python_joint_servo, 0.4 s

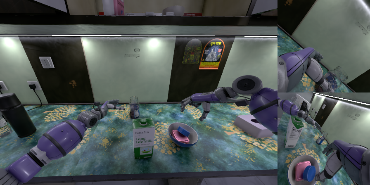R joints 88 58 -33 90 93 -74 -27, 578 -280 986, 11 14 -98, 66 73 18, 74, tips 15 2 125, 24 91 125, 6 91 125, -10 40 66. L joints 83 33 -49 74 -131 16 -91, 750 110 941, 44 -87 -21, -89 -45 1, 96, tips 15 12 123, 21 -106 124, 4 -106 126, -13 -107 122. Torso joints 353. Camera 200 -2 1268, 92 -2 -40, -3 -100 0
right.servo_j([1.543, 1.016, -0.576, 1.567, 1.628, -1.300, -0.467])
right.gripper.move(0.074)
right.move_thumb(0.015, 0.002, 0.125)
right.move_index(0.024, 0.091, 0.125)
right.move_middle(0.006, 0.091, 0.125)
right.move_ring(-0.010, 0.040, 0.066)
left.servo_j([1.442, 0.584, -0.856, 1.295, -2.288, 0.274, -1.586])
left.gripper.move(0.096)
left.move_thumb(0.015, 0.012, 0.123)
left.move_index(0.021, -0.106, 0.124)
left.move_middle(0.004, -0.106, 0.126)
left.move_ring(-0.013, -0.107, 0.122)
torso.move(0.353)

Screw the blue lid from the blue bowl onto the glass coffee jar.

right.servo_j([1.530, 0.992, -0.469, 1.597, 1.587, -1.358, -0.448])
right.move_thumb(0.015, 0.003, 0.124)
left.servo_j([1.444, 0.581, -0.786, 1.346, -2.314, 0.323, -1.601])
left.move_thumb(0.015, 0.013, 0.123)
torso.move(0.314)
